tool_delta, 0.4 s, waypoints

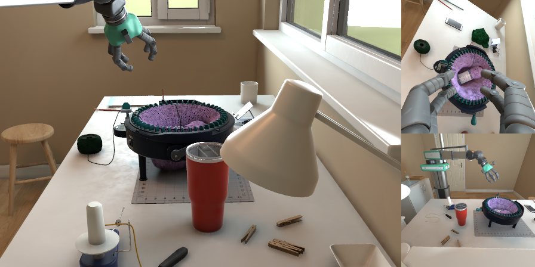R -173 222 1216, 22 77 60, 89 -42 20, 48, tips 18 -32 147, 18 32 147, -18 32 147, -18 -32 147. Camera 580, 0 34 94, 100 0 0

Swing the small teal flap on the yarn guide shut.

R598507564500500536500t500500500i500500500m500500500r500500500
